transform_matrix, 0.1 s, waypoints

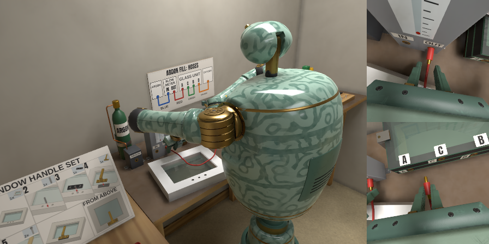R 525 -89 103, 49 0 -87, 0 -100 0, 14. L 553 109 55, 51 0 -86, 0 -100 0, 30. Base. Camera -449 679 749, 76 -50 -43, -58 -81 -9
right matrix: 0.869 0.005 0.494 0.525 0.003 -1.000 0.005 -0.089 0.494 -0.003 -0.869 0.103; gripper: 0.014
left matrix: 0.863 -0.002 0.506 0.553 0.000 -1.000 -0.004 0.109 0.506 0.004 -0.863 0.055; gripper: 0.030
base: 0.000 0.000 0.000

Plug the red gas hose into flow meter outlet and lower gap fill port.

right matrix: 0.869 0.005 0.495 0.524 0.003 -1.000 0.005 -0.089 0.495 -0.003 -0.869 0.103; gripper: 0.000
left matrix: 0.864 0.007 0.503 0.545 0.007 -1.000 0.003 0.109 0.503 0.001 -0.864 0.079
